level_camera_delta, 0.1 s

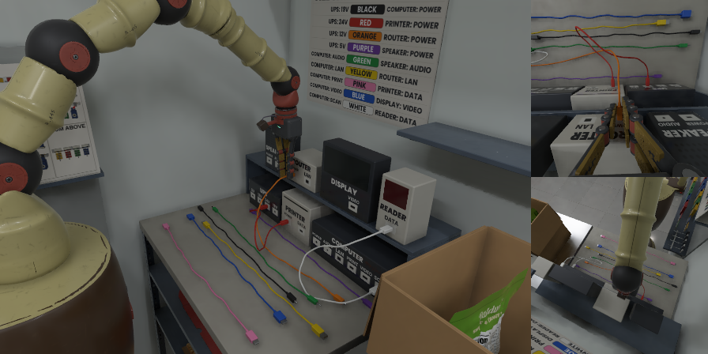R 69 460 1109, 5 100 3, -55 0 84, 11. Base. Camera 660, 0 40 92, 100 0 0

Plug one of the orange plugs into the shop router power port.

R501500501500500499515
